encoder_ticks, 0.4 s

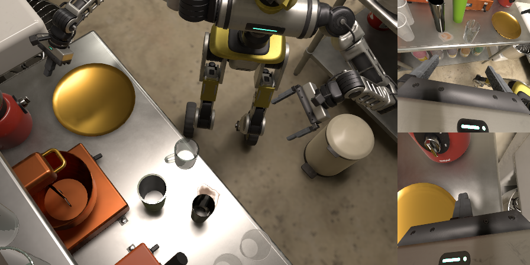R joints 110 132 -109 98 -108 50 7, 216 -698 66, 49 -37 -79, -60 -80 0, 0. L joints 53 46 -29 133 -93 83 8, 369 81 246, 29 -68 -68, -91 -42 4, 110. Torso joints 427. Camera 852 -208 1277, -37 4 -93, -10 99 8
3300,3551,804,3167,817,2621,2128,0,2649,2566,1721,3564,986,2994,2144,110,427

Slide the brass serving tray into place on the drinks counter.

3341,3528,699,3118,785,2547,2140,0,2648,2567,1721,3565,986,2994,2144,110,428
